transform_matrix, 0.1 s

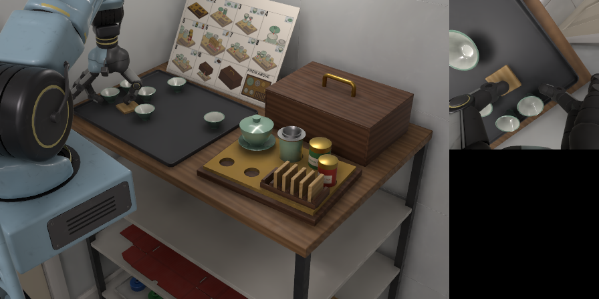R 555 573 34, -4 3 -100, -73 68 5, 57, tips 0 -41 166, 30 125 157, 0 39 167, -30 124 157. Base. Camera -198 -745 838, 56 62 -56, 73 -68 -3
matrix: -0.685 -0.727 -0.038 0.555 -0.728 0.684 0.035 0.573 0.001 0.051 -0.999 0.034; gripper: 0.057; thumb: 0.000 -0.041 0.166; index: 0.030 0.125 0.157; middle: 0.000 0.039 0.167; ring: -0.030 0.124 0.157
base: 0.000 0.000 0.000

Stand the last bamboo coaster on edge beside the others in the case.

matrix: -0.688 -0.724 -0.036 0.553 -0.725 0.688 0.036 0.570 -0.001 0.051 -0.999 0.027; gripper: 0.058; thumb: 0.000 -0.042 0.166; index: 0.030 0.126 0.157
